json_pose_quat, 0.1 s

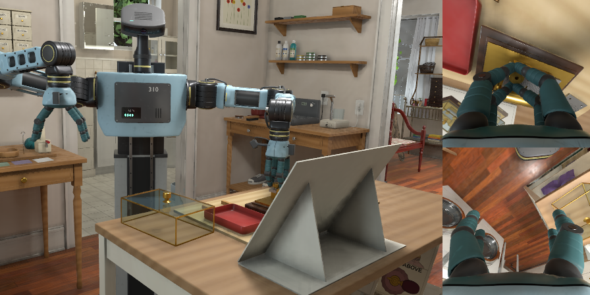R 447 -235 241, 0 0 -100, 7 100 0, 112, tips 19 -66 131, 19 66 131, -19 66 131, -19 -66 131. L 475 388 101, 0 0 -100, -80 60 1, 0, tips 19 3 130, 19 -6 131, -19 -8 132, -19 -1 127. Base. Camera 1703 -63 435, -96 21 -18, 21 98 3
{"right": {"position": [0.447, -0.235, 0.241], "rotation": [0.001, -0.035, -0.999, 0.000], "gripper": 0.112, "thumb": [0.019, -0.066, 0.131], "index": [0.019, 0.066, 0.131], "middle": [-0.019, 0.066, 0.131], "ring": [-0.019, -0.066, 0.131]}, "left": {"position": [0.475, 0.388, 0.101], "rotation": [0.001, 0.445, -0.896, -0.002], "gripper": 0.000, "thumb": [0.019, 0.003, 0.130], "index": [0.019, -0.006, 0.131], "middle": [-0.019, -0.008, 0.132], "ring": [-0.019, -0.001, 0.127]}, "base": [0.000, 0.000, 0.000]}

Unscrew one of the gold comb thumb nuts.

{"left": {"position": [0.474, 0.389, 0.101], "rotation": [0.001, 0.405, -0.914, -0.002], "thumb": [0.018, -0.001, 0.126], "index": [0.019, 0.008, 0.122], "middle": [-0.019, 0.008, 0.121], "ring": [-0.019, -0.007, 0.123]}}
